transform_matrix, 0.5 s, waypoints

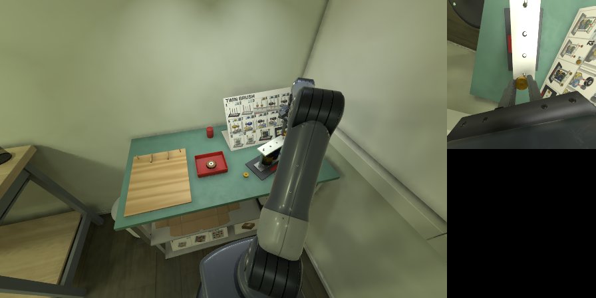R 532 -335 1016, 0 1 -100, 80 60 0, 25. Base. Head -16 46. Camera 19 130 1543, 67 -19 -72, -28 -96 0
matrix: -0.595 0.804 -0.001 0.532 0.804 0.595 0.006 -0.335 0.005 0.003 -1.000 1.016; gripper: 0.025
base: 0.000 0.000 0.000
head: -0.279 0.802

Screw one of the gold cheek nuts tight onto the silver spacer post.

matrix: -0.647 0.762 0.000 0.538 0.762 0.647 0.004 -0.332 0.003 0.002 -1.000 1.000; gripper: 0.016
head: -0.282 0.801
